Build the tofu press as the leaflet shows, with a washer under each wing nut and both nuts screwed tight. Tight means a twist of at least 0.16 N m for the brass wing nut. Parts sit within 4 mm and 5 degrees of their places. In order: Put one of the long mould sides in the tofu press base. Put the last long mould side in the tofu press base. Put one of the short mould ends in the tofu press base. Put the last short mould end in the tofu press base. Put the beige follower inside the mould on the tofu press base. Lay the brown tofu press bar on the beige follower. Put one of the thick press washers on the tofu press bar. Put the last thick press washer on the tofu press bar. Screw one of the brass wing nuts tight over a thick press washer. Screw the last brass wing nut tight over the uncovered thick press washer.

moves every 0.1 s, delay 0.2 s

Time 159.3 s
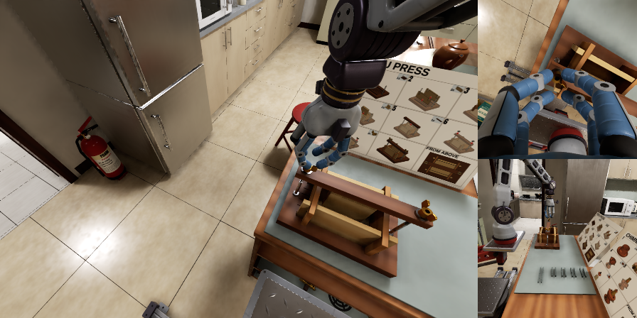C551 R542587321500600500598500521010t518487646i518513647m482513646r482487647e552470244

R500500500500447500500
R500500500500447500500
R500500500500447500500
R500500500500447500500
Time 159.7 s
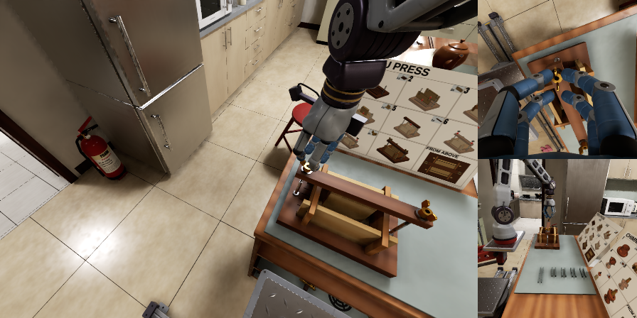C551 R542587321500600500557500582010t518487646i518513647m482513646r482487647e552470244

R500500500500447500500
R500502500500449500500
R500511500500460500500
R500519500500473500500
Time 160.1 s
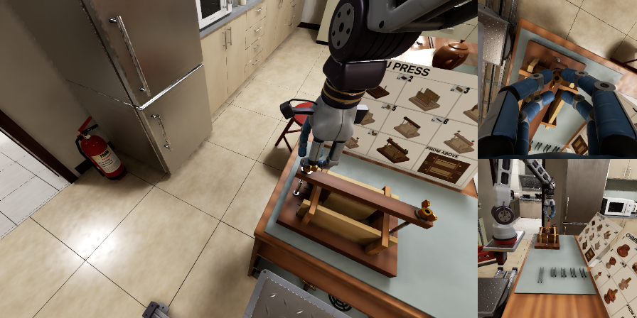C551 R542587321500600501494499600010t518487646i518513647m482513646r482487647e552470244

R500515500500486500500
R500506499
hold
hold
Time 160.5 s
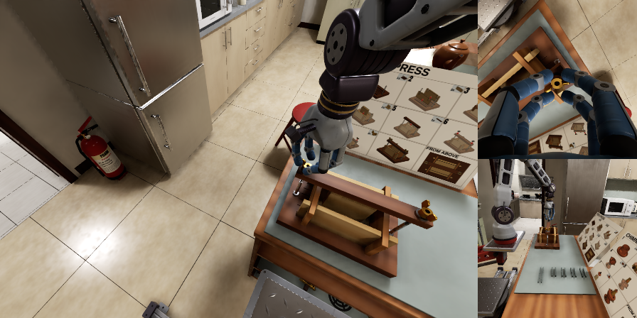C551 R542593321500600501453499588010t518487646i518513647m482513646r482487647e551471247

R500500500500523500500
R500500500500546500500
R500500500500557500500
R500500501500558500500
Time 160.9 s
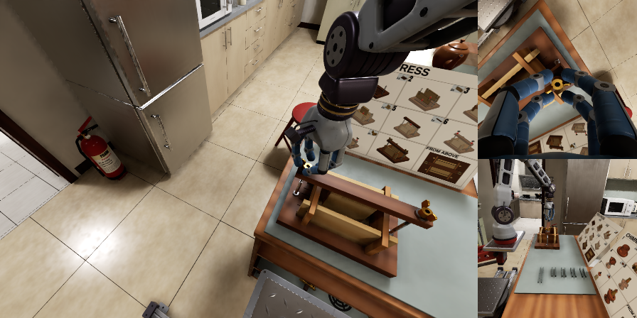C551 R542593321500600501463499593010t518487646i518513647m482513646r482487647e551471248

R500500501500558500500r500499500
R500500500500558500500
R500500500500558500500
R500500500500559500500
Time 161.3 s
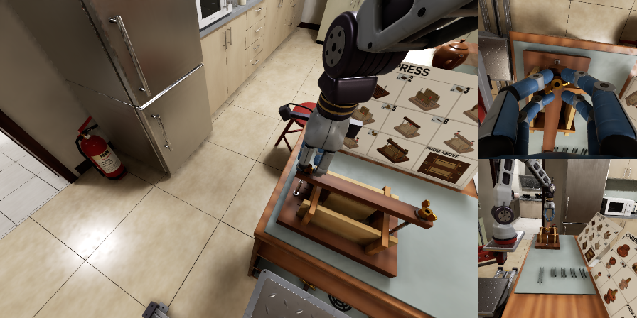C551 R542593321500600500551500586010t518487646i518513647m482513646r482487647e551471248

R500500500500559500500
R500500500500558500500i500499500
R500500500500558500500
R500500500500558500500
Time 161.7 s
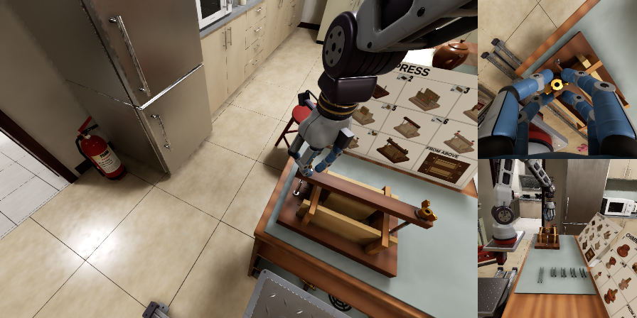C551 R542593321500600500598500520010t518487646i518513647m482513646r482487646e551471248

R500500500500558500500
R500500500500558500500i500501500
R500500500500559499500
R500498500500553499500
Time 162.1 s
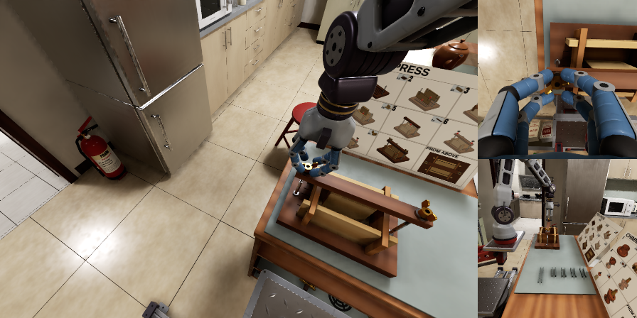C551 R542593321500600500581500442009t518487646i518513647m482513646r482487646e551471248

R500489500500527500500
R500481500500496500500
R500484500500468500500i500499500
R500494501500451500500
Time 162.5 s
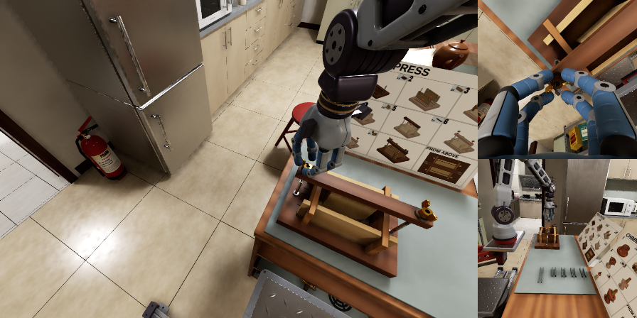C551 R542591321500600500538500408010t518487646i518513647m482513646r482487646e551471247

R500499500500443500500
R500500500500442500500
R500500500500442500500
R500501500500442500500
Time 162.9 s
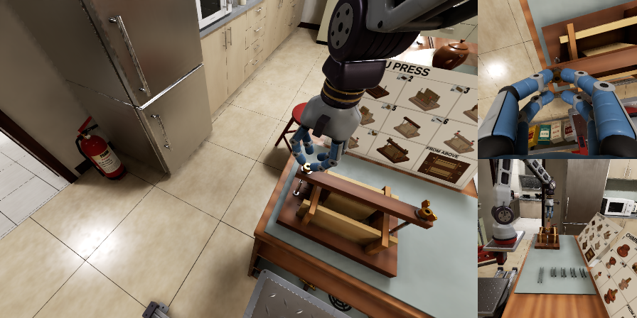C551 R542587321500600500583500445010t518487646i518513647m482513646r482487646e552470244

R500500500500442500500
R500500500500442500500
R500500500500442500500
R500500500500441500500
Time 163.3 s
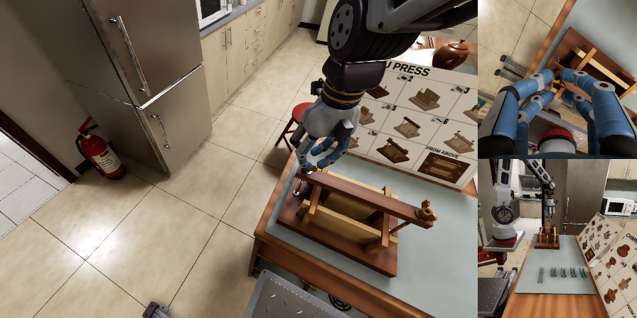C551 R542587321500600500597500524009t518487646i518513647m482513646r482487646e552470244

R500500500500441500500
R500500500500442500500
R500500500500442500500
R500500500500442500500
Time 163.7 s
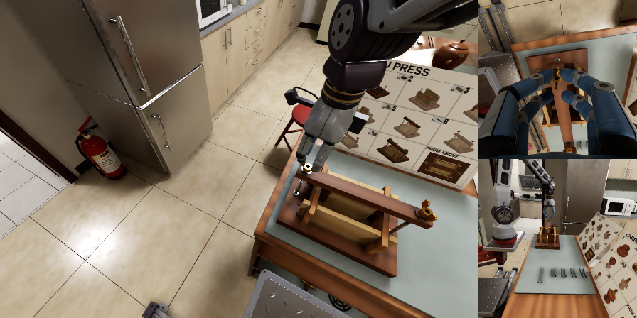C551 R542587321500600501547499588009t518487646i518513647m482513646r482487646e552470244

R500500500500442500500
R500500500500442500500
R500500500500441500500
R500500500500441500500
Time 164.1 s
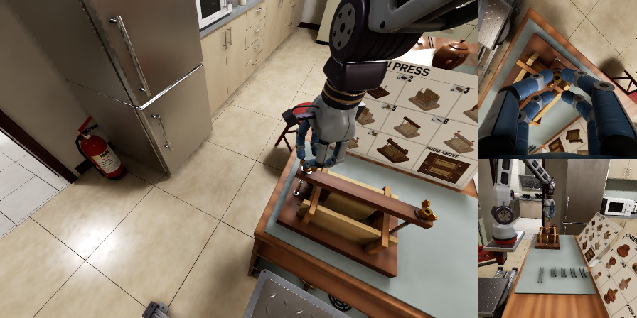C551 R542587321499600501468499595009t518487646i518513647m482513646r482487646e552470244

R500500500500442499500
R500500500500442499500
R500500500500442500500
R500500500499442500500
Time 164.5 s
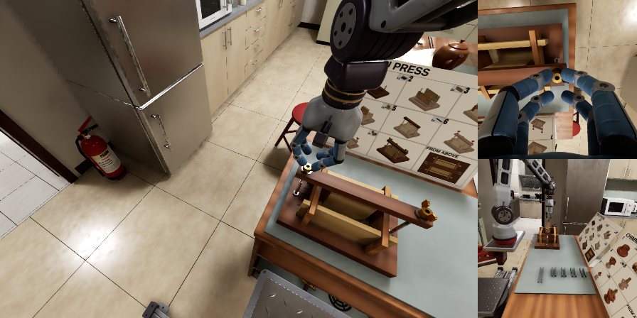C551 R542587321500600501405499530009t518487646i518513647m482513646r482487646e552470244

R500500500500442500500
R500502500500444500500
R500511500500456500500
R500519500500471500500
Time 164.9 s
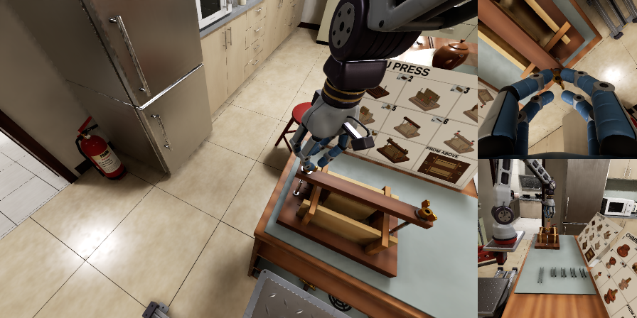C551 R542587321499600500413499450009t518487646i518513647m482513646r482487646e552470244

R500515500500486500500
hold
hold
R500500500
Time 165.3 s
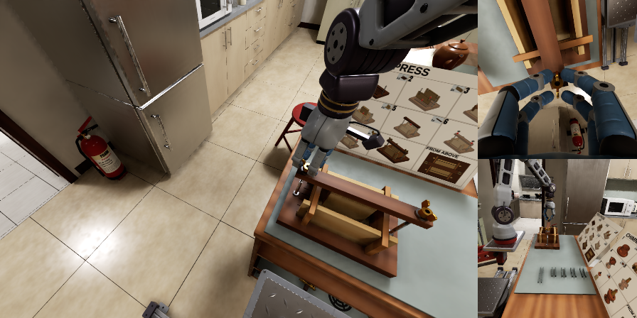C551 R542593321499600499436499423009t518487646i518513647m482513646r482487646e551471248

Rt500501500i500498500m500499500r500501500
Rt500504500i500495500m500496500r500505500
Ri500495500
Rt500504500i500495500m500496500r500505500
Rt500504500i500499499m500495500r500505500
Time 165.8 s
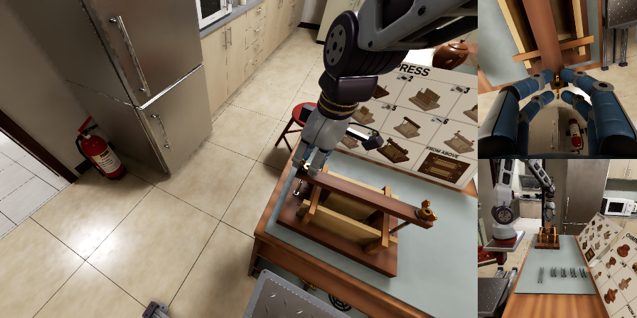C551 R542593321499600500436499423004t518490646i518510647m482511646r482489647e551471248

Rt501500500i500500499m500495500r500501500
Rt500502499i500493497m500496498r500505498
Rt500507496i500485494m500489494r500512494
Rt500513494i500479490m500482490r500519490
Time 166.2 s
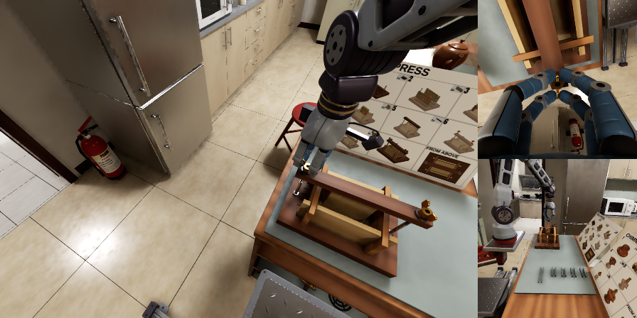C551 R542593321499600500436499423000t518492646i518508646m482508646r482492647e551471248

Rm500482490r500520489
Rt500512494r500519490
hold
R500500500500503500500
R500500500500523500500
R500500500500544500500
R500500500500555500500
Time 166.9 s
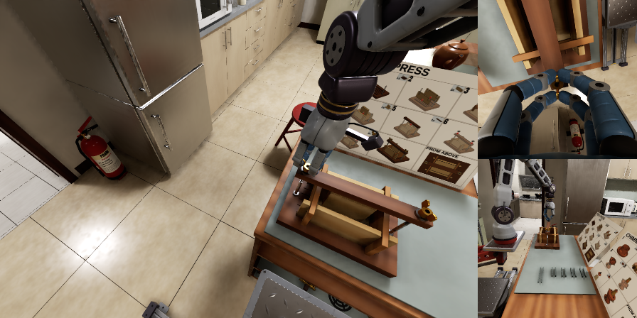C551 R542593321500600499435499424000t518493646i518507646m482508646r482493646e551471248

R500500500500557500500
R500500500500558500500
R500500500500558500500
R500500500500558500500
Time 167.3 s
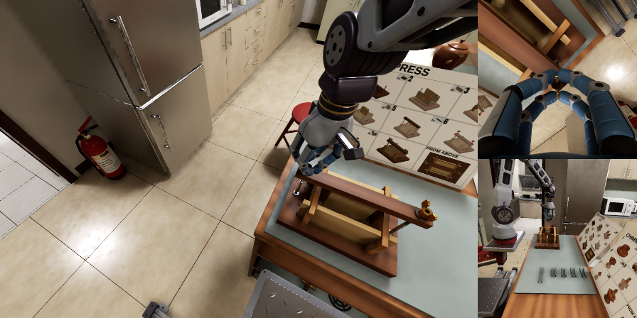C551 R542593321499600500401499483000t518492646i518507646m482508646r482493646e551471248

R500500500500558500500
R500500500500558500500
R500500500500558500500
R500500500500558499500
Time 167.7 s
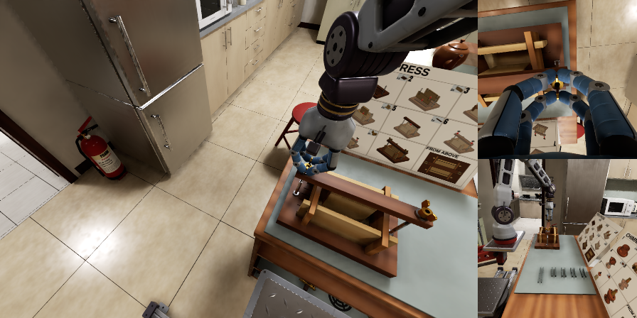C551 R542593321499600500421499561000t518492646i518507646m482507646r482493646e551471248

R500500500500558499500
R500500500500557500500
R500500500501557500500
R500500500500558500500
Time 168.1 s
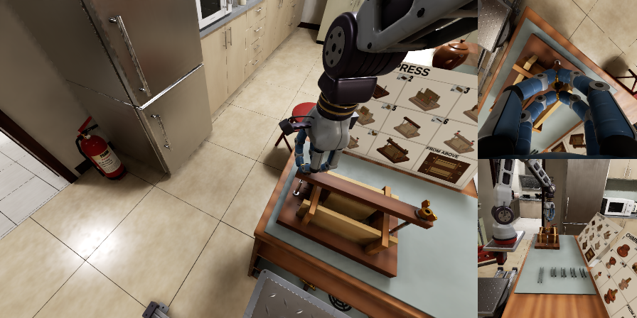C551 R542593321500600500491500600000t518492646i518507646m482508646r482493646e551471248

R500500500500558500500t500513494i500482492
R500500500500558500500
R500500500500558499500
R500500500500558500500
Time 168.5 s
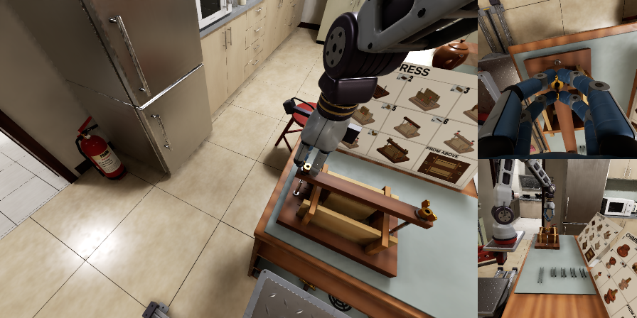C551 R542593321500600500574500568000t518492646i518507646m482508646r482493646e551471248

R500500500500558500500
R500500500500558500500
R500500500499556500500
R500500500500549500500
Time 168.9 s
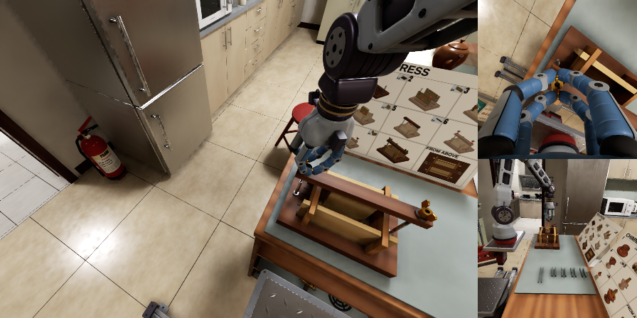C551 R542593321500600501600500502000t518492646i518507646m482508646r482493646e551471248

R500500500500541500500
R500500500500533500500t500514493i500484492m500481490r500517491
R500500500499527500500r500515492
R500500500499516500500
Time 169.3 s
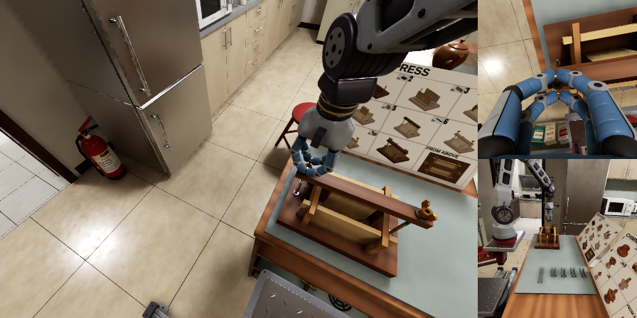C551 R542593321500600501578500437000t518491647i518505646m482509646r482495646e551471248

hold
R500500500500502500500i500487494m500478490r500512494
hold
hold
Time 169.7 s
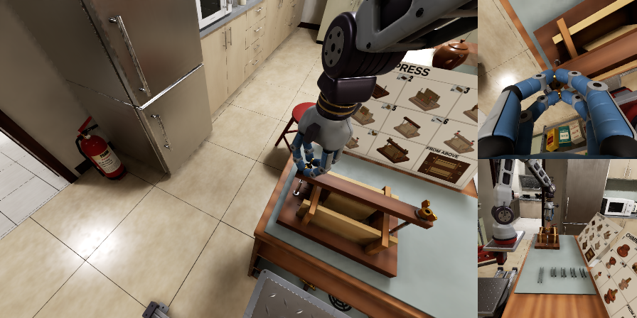C551 R542593321500600500561500420000t517490647i518504646m482511647r482496645e551471248

hold
hold
R501500499
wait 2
R501500499500495500500t501509496i500494497m500488495r500506497
R501499499500488500500t500501500i500501500m500500501r500501500
R501499500500484500500t500499500m500501500r500500499
R501497500499484500500m500502500r500501499
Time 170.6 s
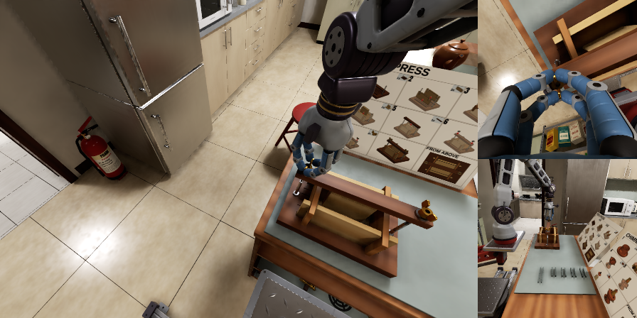C551 R542593321500600500565500424000t518490647i518505646m482511647r482495646e551471248

R500491500499490500500t500498500i500499499m500502500r500502499
R500483500500496500500t499500500i500498499m500501500r500504498
R500471499t500497500i500500499m500504500r500502498
R501462496t500494500i500507500m500507500r500493500
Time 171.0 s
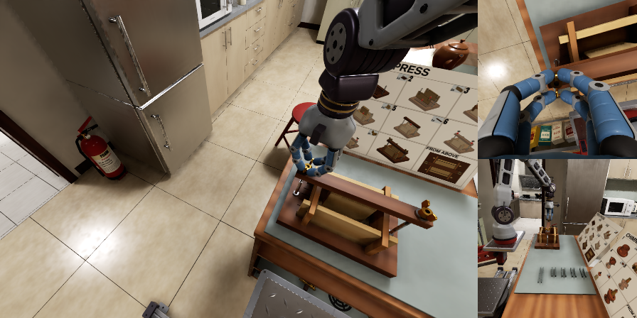C551 R542591321500600500577500436004t518488647i518508647m482512647r482490647e551471247

R502462483t501491500i500513500m500509500r500487501
R503468470t501490500i500515500m500510500r500485501
R503478470t501489500i500514500m500511500r500486501
R503487478t500490500i500513501m500511500r500487501
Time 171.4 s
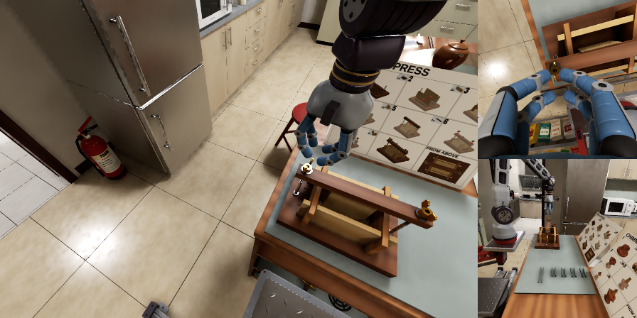C551 R543578318500600500577500437015t518482647i518513646m482518647r482487646e553469236

R502495489i500508500m500507500
Rt500498500i500505500m500503500r500495500
hold
hold
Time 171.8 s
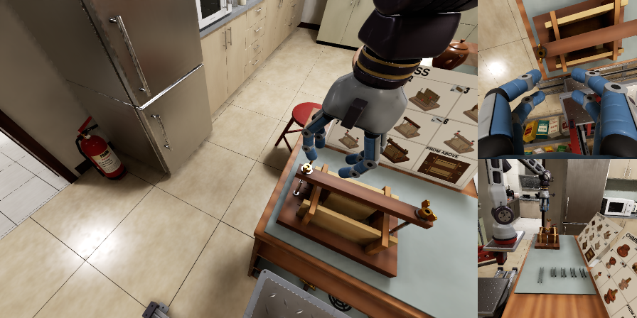C551 R544571309500600500577500437043t518470647i518529647m482530647r482471647e554469223

hold
hold
hold
hold
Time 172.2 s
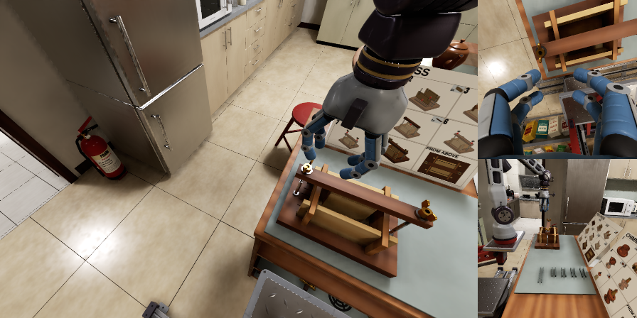C551 R544571309500600500577500437045t518470647i518531647m482531647r482469647e554469224

hold
hold
hold
hold
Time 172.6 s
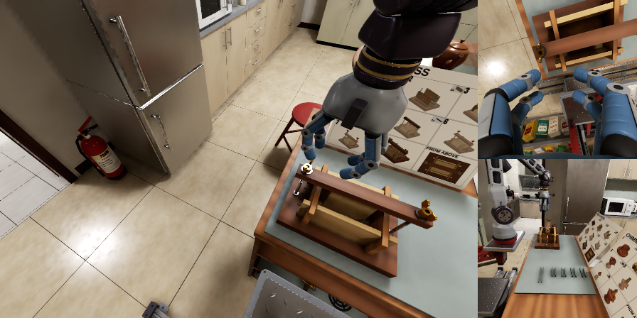C551 R544571309500600500577500437045t518470647i518531647m482531647r482469647e554469224

done
